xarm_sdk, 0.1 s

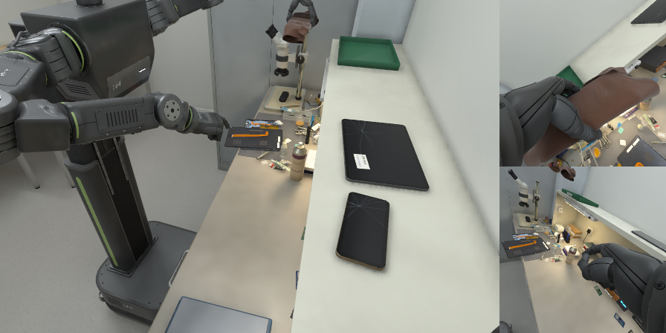R 400 -68 1084, -13 38 -92, 74 66 16, 0, tips 28 65 79, 24 92 102, 5 34 53, -8 32 49, -18 31 46. L 517 465 1253, -1 -17 -99, -100 3 1, 64, tips 15 1 104, 18 -79 104, 3 -72 106, -11 -72 102, -23 -85 88. Base. Camera 715 -689 1525, -25 75 -62, 95 32 1
right.set_servo_cartesian([400.3, -68.4, 1083.6, 169.8, -21.5, 135.4])
right.set_gripper_position(0)
right.move_thumb(27.9, 65.2, 78.9)
right.move_index(23.9, 92.1, 102.0)
right.move_middle(4.7, 33.8, 53.5)
right.move_ring(-8.4, 31.5, 49.2)
right.move_little(-18.4, 31.5, 46.0)
left.set_servo_cartesian([517.2, 464.5, 1253.3, 179.6, -9.7, -91.6])
left.set_gripper_position(670)
left.move_thumb(14.7, 0.8, 103.9)
left.move_index(17.6, -78.7, 104.5)
left.move_middle(3.2, -72.0, 105.6)
left.move_ring(-10.5, -72.3, 102.4)
left.move_little(-23.0, -84.5, 87.6)
base.move(0.0, 0.0, 0.0)

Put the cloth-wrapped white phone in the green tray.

right.set_servo_cartesian([400.2, -68.7, 1083.6, 169.8, -21.5, 135.6])
right.move_thumb(27.9, 65.1, 78.9)
right.move_index(23.8, 92.2, 101.9)
right.move_middle(4.7, 33.6, 54.1)
right.move_ring(-8.6, 31.6, 49.3)
right.move_little(-18.3, 31.5, 46.1)
left.set_servo_cartesian([517.3, 463.8, 1254.1, 179.7, -9.6, -91.7])
left.set_gripper_position(518)
left.move_thumb(12.8, -13.2, 104.9)
left.move_index(17.6, -67.2, 105.5)
left.move_middle(3.2, -70.0, 105.6)
left.move_ring(-10.4, -70.3, 102.4)
left.move_little(-23.6, -84.1, 87.7)
base.move(3.9, 5.7, 0.0)
